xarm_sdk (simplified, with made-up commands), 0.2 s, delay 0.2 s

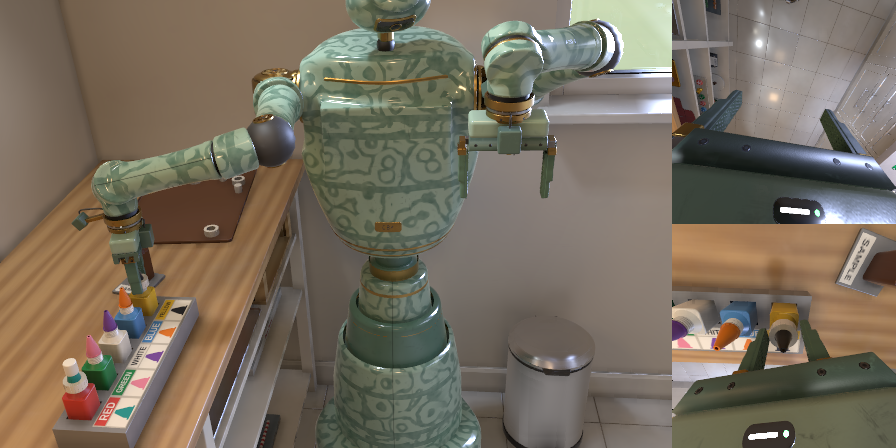R 440 -467 995, 1 1 -100, -97 -25 -1, 44. L 534 207 1240, 0 0 -100, 0 100 0, 110. Base. Camera 1537 102 1746, -86 -14 -49, -12 99 -6
right.set_servo_cartesian([440.5, -467.1, 994.6, -179.5, 0.2, -75.4])
right.set_gripper_position(343)
left.set_servo_cartesian([534.2, 207.3, 1239.8, -180.0, -0.2, -180.0])
left.set_gripper_position(850)
base.move(0.0, 0.0, 0.0)

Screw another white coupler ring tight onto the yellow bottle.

right.set_servo_cartesian([440.1, -466.7, 994.1, -179.5, 0.2, -75.4])
right.set_gripper_position(228)
left.set_servo_cartesian([533.9, 207.3, 1239.8, -180.0, -0.2, -180.0])
base.move(-0.1, 0.0, 0.0)
